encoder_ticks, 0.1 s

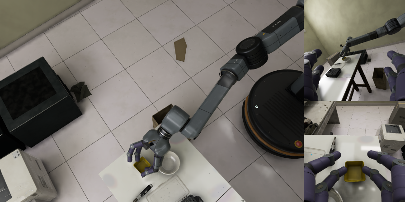R joints 70 11 -49 33 38 -44 105, 1038 -255 63, 75 5 -65, 6 -100 0, 62, tips 22 -41 176, 22 40 176, -22 28 178, -22 -28 178. L joints 39 100 -55 116 10 51 137, 574 248 284, 36 -93 -7, -86 -31 -40, 151, tips 22 88 176, 22 -88 176, -22 -88 176, -22 88 176. Torso joints 448. Camera 1096 -24 1164, -23 -35 -91, -77 64 -5
2848,2178,1491,2425,2478,1549,3243,62,22,-41,176,22,40,176,-22,28,178,-22,-28,178,2491,3187,1421,3364,2156,2632,3606,151,22,88,176,22,-88,176,-22,-88,176,-22,88,176,448

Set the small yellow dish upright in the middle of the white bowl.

2852,2185,1496,2443,2474,1531,3246,62,22,-41,176,22,40,175,-22,19,176,-22,-20,176,2491,3188,1421,3365,2157,2632,3605,151,22,88,176,22,-88,176,-22,-88,176,-22,88,176,448
